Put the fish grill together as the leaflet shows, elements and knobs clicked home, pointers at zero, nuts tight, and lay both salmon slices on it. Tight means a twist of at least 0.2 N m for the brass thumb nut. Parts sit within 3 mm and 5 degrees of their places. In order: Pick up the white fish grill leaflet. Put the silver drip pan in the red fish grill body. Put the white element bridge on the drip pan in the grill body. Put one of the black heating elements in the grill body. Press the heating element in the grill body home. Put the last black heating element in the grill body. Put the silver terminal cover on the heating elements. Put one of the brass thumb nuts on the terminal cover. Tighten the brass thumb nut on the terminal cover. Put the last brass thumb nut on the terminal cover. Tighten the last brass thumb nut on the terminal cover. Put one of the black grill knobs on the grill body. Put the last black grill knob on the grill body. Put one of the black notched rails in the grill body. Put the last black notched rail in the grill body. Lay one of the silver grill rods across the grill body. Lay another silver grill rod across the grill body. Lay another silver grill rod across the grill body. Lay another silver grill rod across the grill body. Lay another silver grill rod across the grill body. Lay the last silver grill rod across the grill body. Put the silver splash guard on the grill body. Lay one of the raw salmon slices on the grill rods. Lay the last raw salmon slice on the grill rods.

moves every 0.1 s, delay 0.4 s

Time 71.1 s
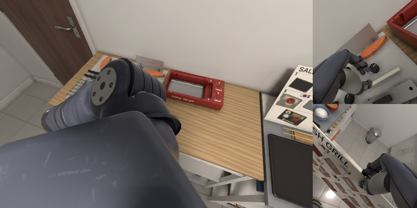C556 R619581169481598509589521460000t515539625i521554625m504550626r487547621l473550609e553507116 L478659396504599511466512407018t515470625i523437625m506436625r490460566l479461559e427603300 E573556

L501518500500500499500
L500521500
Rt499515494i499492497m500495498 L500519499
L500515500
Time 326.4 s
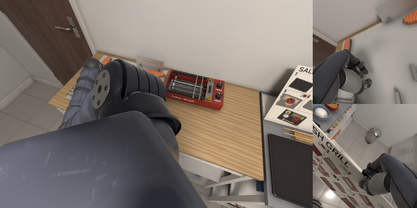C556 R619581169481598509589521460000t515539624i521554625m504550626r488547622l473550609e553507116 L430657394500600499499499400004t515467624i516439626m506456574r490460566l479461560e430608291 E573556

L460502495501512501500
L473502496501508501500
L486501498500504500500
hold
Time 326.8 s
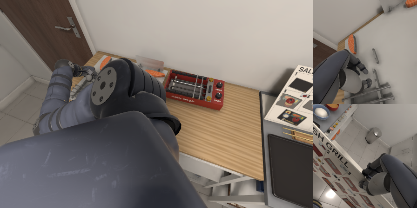C556 R619581169481598509589521460000t515539624i521554625m504550626r488547622l473550609e554507116 L406657392500600500476500403004t515467624i516439626m506456574r490460566l479461560e423599297 E573556

hold
hold
L499509500
L499519500500501501500
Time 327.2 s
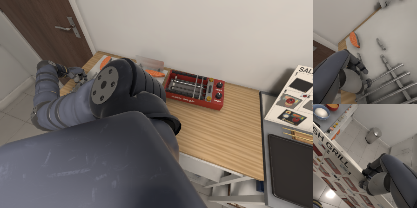C556 R619581169481598509589521460000t515539624i521554625m504550626r488547622l473550609e554507116 L396658390501600501466501406004t515467624i516439626m506456574r490460566l479461560e423597301 E573556

L500522500
L501519501
L501516500
L500513499t500496500i500505500
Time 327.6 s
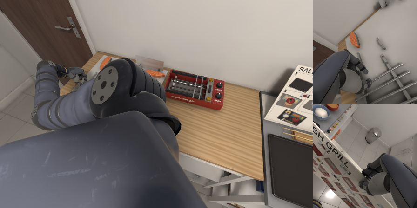C556 R619581169481598509589521460000t515539624i521554625m504550626r488547622l473550609e553507116 L396659390500600500466500406004t515467624i516439626m506456574r490460566l479461560e423598302 E573556

L499507500t500495500
L500503501i501506500
L500501500t500496500i501506500
Lt500501500
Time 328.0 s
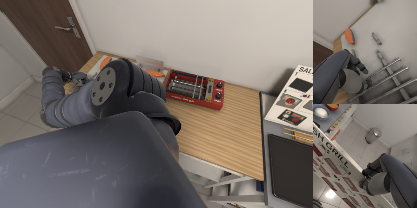C556 R619581169481598508589521460000t515539624i521554625m504550626r488547622l473550609e553507116 L396668390500600500465500406004t515467624i516439626m506456574r490460566l479461560e426601305 E573556

Lt500496499i500505498m500500499r500499499l500500499
Lt501493497i501508496m500500497r500500497l501500497
Li501507497
Lt501491497i502509497m500500497r500500497l501500497
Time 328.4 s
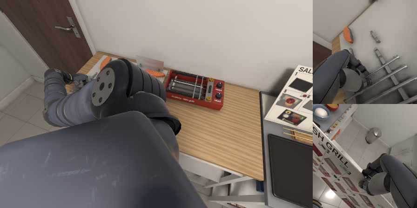C556 R619581169481598509589521460000t515539624i521554625m504550626r488547622l473550609e553507116 L396670390500600500465500406000t515463625i516444626m506456574r490460566l479461560e427601306 E573556

L500499500m500500497r500500497l500500497
L500495500t500492498m500500497r500500497
L500490500i501509497m500500497r500500497l500500498
L500484500
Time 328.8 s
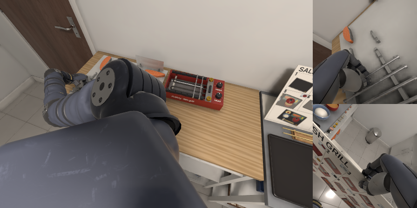C556 R619581169481598508589521460000t515539624i521554625m504550626r488547622l473550609e553507116 L396670390500600500465500406000t515462624i516445625m506456572r490460564l479461558e427601305 E573556

L502479500499499500500t501493498m500500497r500499498l500499498
L515476500499495500500
L530477500500491500500
L543484499500487500500t502492498m500499498r499499499l500499499e502509469
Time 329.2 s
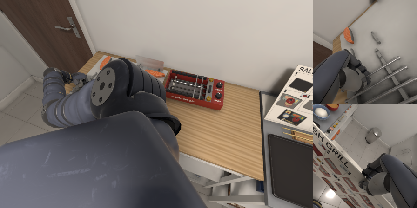C556 R619581169481598508589521460000t515539624i521554625m504550626r488547622l473550609e553507116 L396668390499600500465500406000t515462624i517445626m506456568r491460560l479461555e426601304 E573556

L552492499500485499500e508514474
L557496500500484499500e512517480
L557497500500484499500r500499499
L556496500500483499500
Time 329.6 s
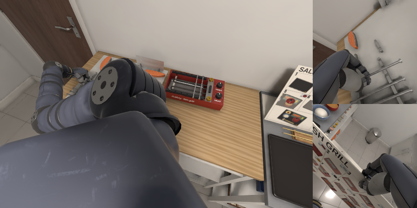C556 R619581169481598508589521460000t515539624i521554625m504550626r488547622l473550609e554507116 L403658390499600500472499404000t515462624i517446626m506456566r491460559l479460553e423599296 E573556

L555496500500483500500
L555496500500483500500
Rr500498499 L555496500500484500500
L554496500500484500500
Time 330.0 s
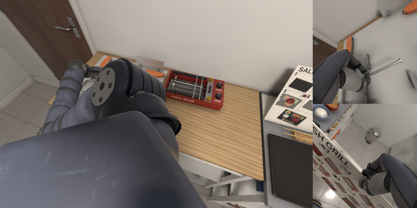C556 R619582169481598508589521460000t515539624i521554625m504550626r488547622l473550609e553507116 L426656390499600499496499400000t515462624i516446626m506455564r490459558l478459552e428607287 E573556

L554496500500483500500
L555497500499483500500
L555497500499484500500
L554496500500484500500
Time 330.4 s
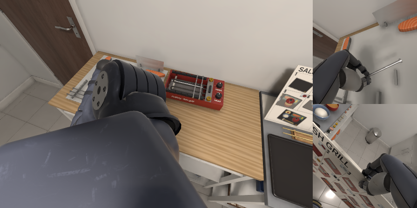C556 R619581169481598508589521460000t515539624i521554625m504550626r488547622l473550609e554507116 L451654389499600500521500402000t515462624i516446626m506455564r490458557l478459552e440618288 E573556

L555496500500484500500
L555496500499484500500
L554496500499484500500
L554496500500484500500
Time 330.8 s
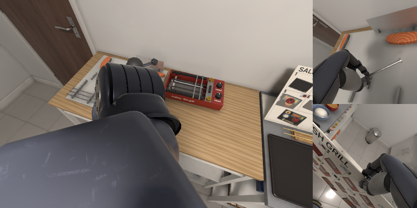C556 R619581169481598508589521460000t515539624i521554625m504550626r487546621l473550609e553507116 L475653389500600500545500411000t515462624i516446626m506455564r490458557l478459552e458629295 E573556

L555496499500484500500t503492498i501508498e550498520
L555496499500484500500e550494519
L555496500500484500500e552490516
L555496500499484500500e554486514
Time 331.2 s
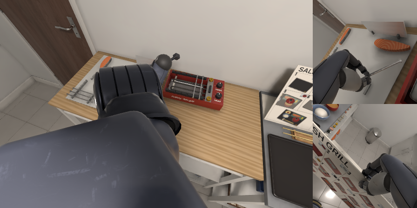C556 R619581169481598508589521460000t515539624i521554625m504550626r487546621l473550609e553507116 L500651389500600500566500425000t515462624i516446626m506455564r490458557l478459552e480633305 E573556

L554497499499484500500e556482511
L553499499500484500500e556478506
L550502499500486499500e551476504
L533510499500491499500
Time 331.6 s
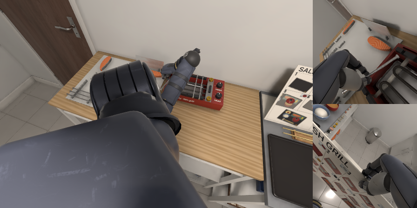C556 R619581169481598509589521460000t515539624i521554625m504550626r487546621l473550609e553507116 L527649389500600500585500447000t516462625i516445626m506455564r490458557l478459552e509629314 E573556

L515517499500495499500
L504512500
L500504501
hold
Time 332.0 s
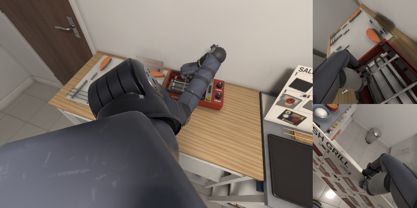C556 R619582169481598508589521460000t515539624i521554625m504550626r487546621l473550609e553507116 L548648388500600500594500466000t516462625i516445626m506455564r490458557l478459552e527621316 E573556

hold
L500501499500501500500t500492498i501509497
L500503498500503500500
L500504498500503500500
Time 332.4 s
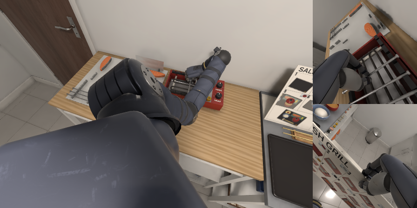C556 R619581169481598508589521460000t515539624i521554625m504550626r487546621l473550609e554507116 L552653388501600500595499470000t516462625i516445626m506455564r490458557l478459552e530620316 E573556

L500505499500502500500
L500507499
L499508500
L499505500
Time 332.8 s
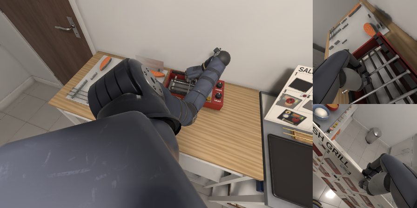C556 R619582169481598509589521460000t515539624i521554625m504550626r487546621l473550609e553507116 L552654388501600500595499468000t516462625i516446626m506455564r490458557l478459552e529620315 E573556

Rt498515495i500491496r501497499
hold
hold
L500500500t501496499i501504499
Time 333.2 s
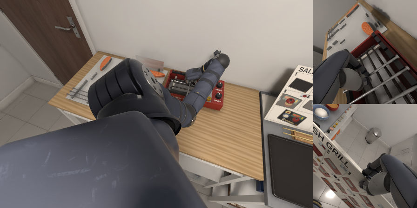C556 R619581169481598509589521460000t515539624i521554625m504550626r487546621l473550609e553507116 L552657388500600500594499466000t515462625i516446626m506455564r490458557l478459552e529621314 E573556

Lt500499500i500499500
Lt500502500i500499500
Lt500503500i500498500
Lt500504500i499497500
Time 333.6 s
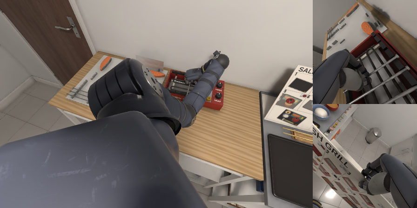C556 R619581169481598509589521460000t515538625i522553625m504550626r488546622l473550609e553507116 L552657388501600500594499466000t516462625i516446626m506455564r490458557l478459552e529621314 E573556

Lt500506499i499493499m500500502r500500502l500500502
Lt500503499i499495499m500502504
Lt500501499m500501503r500501506l500502505
Lm500502505r500500504l500501503
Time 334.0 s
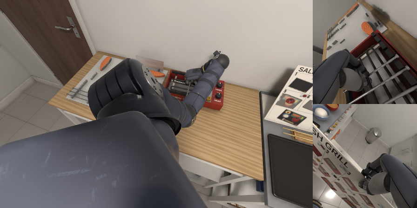C556 R619581169481598509589521460000t515538625i522553625m504550626r488546622l473550609e553507116 L552657387500600500594499466000t516464625i516444626m506455564r490458557l478459552e529621314 E573556

Lt500499500m500502504r500500504l500500503
Lm500501504r500500502l501500502
Lr500500502
Lm500499502l500500501
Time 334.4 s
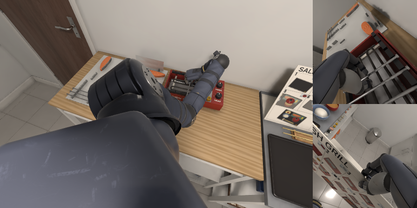C556 R619581169481598509589521460000t515538625i522553625m504550626r488546622l473550609e553507116 L552657387500600500594499466006t515468624i515439625m506456567r490459560l478460555e529621314 E573556

L499499500r500501501l500500501
L499495500m500499502r500501501l500500501
L498492500500501500500
L494488500500502500500
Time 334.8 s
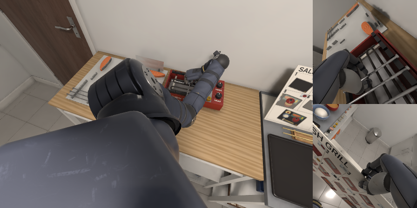C556 R619581169481598509589521460000t515538625i522553625m504550626r488546622l473550609e553507116 L552657387501600500594499466004t516467624i515439625m506458572r490459564l479461558e529621314 E573556

L488486500500503500500
L475491500500507500500
L462497499500511500500
L453500499500513500500
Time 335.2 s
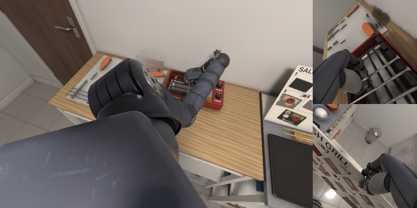C556 R619581169481598509589521460000t515538625i522553625m504550626r488546622l473550609e553507116 L552655387501600500594499466005t516467624i515439625m506457574r490460565l478461559e529621314 E573556

L448502499500514500500
L446503499500515500500
L447503499500515501500e447512487
L447502499500515501500
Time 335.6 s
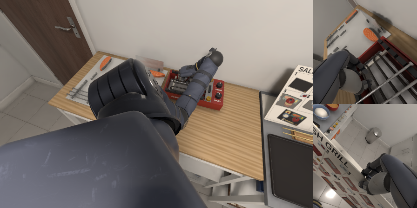C556 R619582169481598509589521460000t515538625i522553625m504550626r488546622l473550609e553507116 L541651387501600500590499456005t516467624i515439625m506457574r490460566l478461559e520626312 E573556

L446502500500515500500
L447503499500515500500
L447503499501515500500
Rt499516494i499492497m501496498r501497498 L447503498501515500500e450494480
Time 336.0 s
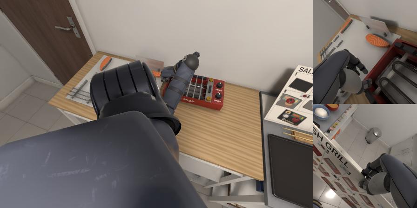C556 R619581169481598509589521460000t515538625i522553625m504550626r488546622l473550609e553507116 L518652387500600499578499437005t516467624i515439625m506457574r490460566l478461559e499633306 E573556

L447503498500515500500e450490480
L446502499500515500500e453486480
L446502499500515500500e456483480
L447503499500515500500e458481480
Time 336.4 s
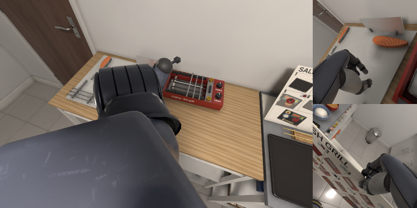C556 R619581169481598509589521460000t515538625i522553625m504550626r488546622l473550609e554507116 L495653386500600500561500421005t516467624i515439625m506457574r490460566l478461559e477634298 E573556

L447503499500515500500e460478482
L447502499501515500500e461475484
L447503499501514499500
L447503498500514499500
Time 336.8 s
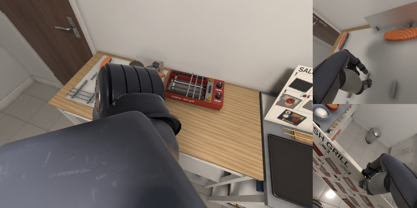C556 R619581169481598509589521460000t515539625i522554625m505550626r488546621l473550609e554507116 L471655386500600499540500408005t516467624i515439625m506457574r490460566l478461559e456628290 E573556

L447503498500515500500
L447502499500515500500
L447502499500515500500
L446502500501515500500e486482507
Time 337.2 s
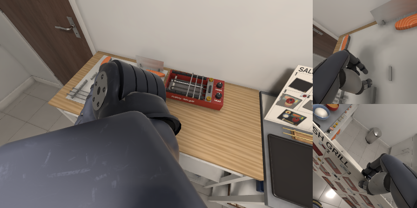C556 R619582169481598509589521460000t515539625i522554625m505550626r488546621l473550609e553507116 L448656385500600500518500402005t516467624i515439625m506457574r490460566l478461559e438617283 E573556

L447503499501515500500e495494513
L449503499500515500500e496494519
L451503499500514500500
L460502499500512500500
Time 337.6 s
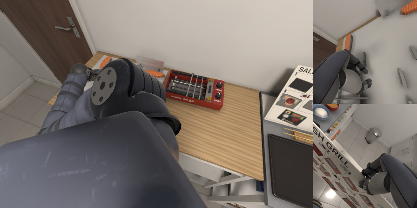C556 R619581169481598509589521460000t515539625i522554625m505550626r488546621l473550609e554507116 L421657385499600499492499400005t515467624i515439625m506457574r490460566l478461559e424602283 E573556

L472501499500509500500
L486501500
L496500500500501501500
hold
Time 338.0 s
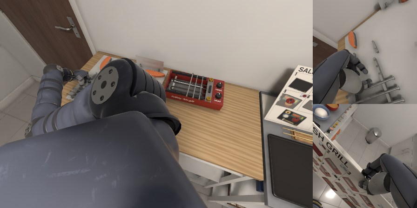C556 R619582169481598509589521460000t515539625i522554625m505550626r488546621l473550609e553507116 L401658384500600500473500404005t516467624i515439625m506457574r490460566l478461559e423599290 E573556

hold
Rt500516494r500498499 L500510499
L500520499
L500522500
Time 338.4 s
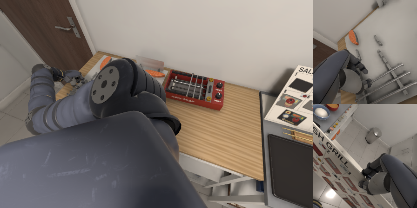C556 R619581169481598509589521460000t515539625i522554625m505550626r488546621l473550609e554507116 L394658384500600500466500406005t515467624i515439625m506457574r490460566l478461559e422597296 E573556

L500520501
L501516501
L501512500t499496500i500504500
L500508499
